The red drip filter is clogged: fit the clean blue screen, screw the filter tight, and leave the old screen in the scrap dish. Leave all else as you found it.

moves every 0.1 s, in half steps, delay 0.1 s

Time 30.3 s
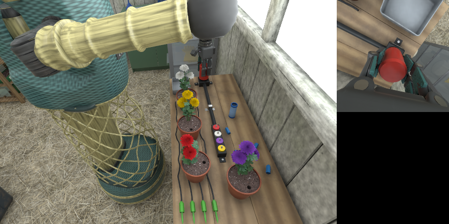C545 R537645468500600499460501591049e521539360

R500500498502396500500
R500500498502394500500
R500500498500404500500
R500500500500444500500
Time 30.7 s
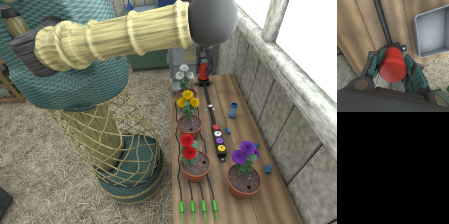C545 R537645468500600500407500537049e521542358

R500500500500482500500
hold
hold
R500500498500500500517
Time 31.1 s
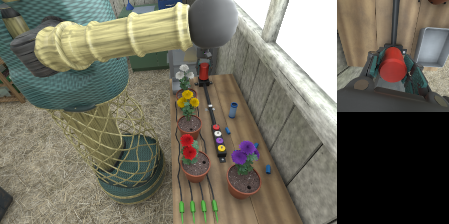C545 R537645468500600500402500522049e521542358

hold
R500500500
hold
R500500502500510500500
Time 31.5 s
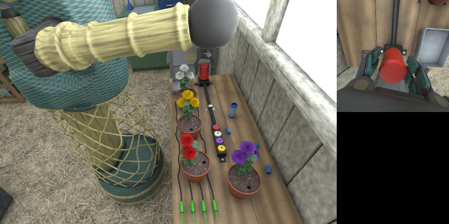C545 R537645468500600500402500522066e521543358

R500500500500548502500
R500500500500584502500
R500498500500600500500
R498498502500604500500
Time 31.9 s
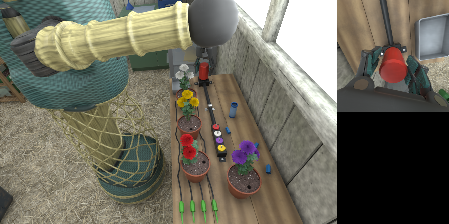C545 R537645468500600500415500552066e521542358

R498500500500604500500
R500500500500604502500
R502500500500604502500
R500500500500604500500
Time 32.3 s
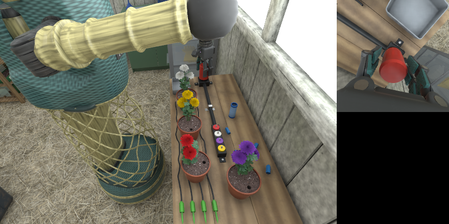C545 R537645468500600500476500597066e520538360

R498498500500604500500
R500498500500604502500
R502500500500604502500
R500500500500604500500
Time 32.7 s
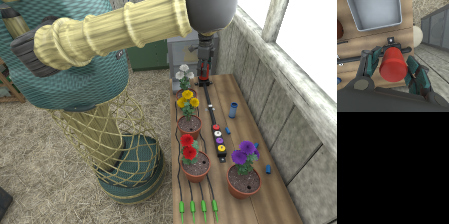C545 R537645468500600500560500580066e520533362

R498500500500604500500
R498498500500604500500
R500498500500604502500
R500500502500604502500
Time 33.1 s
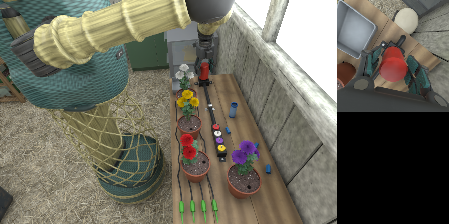C545 R537645468500600500597500524066e519529364

R500500500500602500500
R500500500500604500500
R498498500500604502500
R500498500500604502500
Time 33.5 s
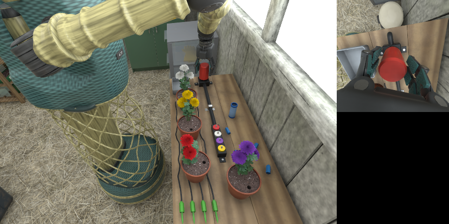C545 R537645468500600500580500440066e518522369

R500500500500604500500e490462529
R500500500500594500500
R498500500500556500500
hold
